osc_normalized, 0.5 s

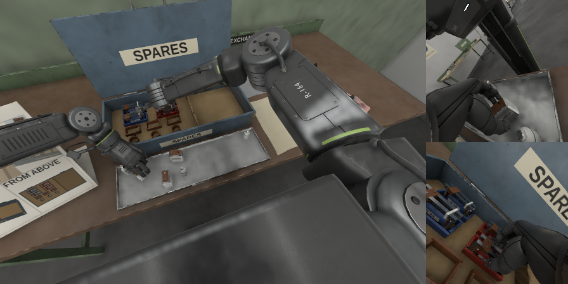R 624 0 57, 13 -3 -99, 99 -3 13, 21, tips 13 20 105, 20 53 106, 5 54 105, -8 36 47, -18 35 42. L 388 138 47, -4 -4 -100, 75 66 -6, 39, tips 13 -14 104, 20 -65 106, 5 -65 106, -8 -33 55, -18 -33 50. Base. Head -20 58. Camera 118 -22 540, 50 -18 -85, -34 -94 0

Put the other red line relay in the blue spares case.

[0.000, 0.000, 0.000, 0.000, 0.000, 0.000, 0.48, -0.014, -0.150, 0.043, 0.012, 0.095, 0.031, 0.003, 0.056, 0.020, 0.000, 0.000, 0.000, 0.000, 0.000, 0.000, 0.000, 0.000, 0.000, 0.000, 0.000, 0.000, 0.33, -0.001, -0.036, 0.000, 0.000, 0.041, 0.000, 0.000, 0.038, 0.000, 0.000, 0.000, 0.000, 0.000, 0.000, 0.000, 0.000, 0.000, 0.000, 0.000, 0.000]
